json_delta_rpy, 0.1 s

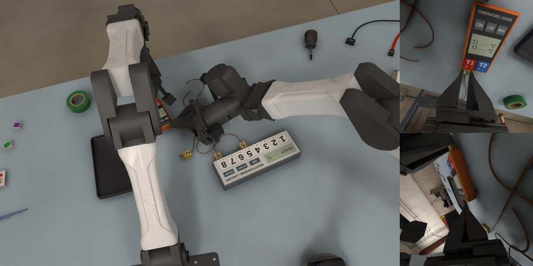R 413 257 881, -14 89 -44, -1 -45 -89, 0. L 514 306 869, 15 5 -99, -35 94 -1, 15. Camera -81 196 1670, 50 0 -87, -14 -99 -8

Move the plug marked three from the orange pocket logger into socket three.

{"right": {"position": {"x": 0.5, "y": 1.8, "z": 4.1}, "rotation": {"roll": 0.5, "pitch": -0.2, "yaw": 0.3}}, "left": {"position": {"x": -5.9, "y": -0.6, "z": 0.0}, "rotation": {"roll": 0.0, "pitch": -0.1, "yaw": 0.2}, "grip": 0.06}}
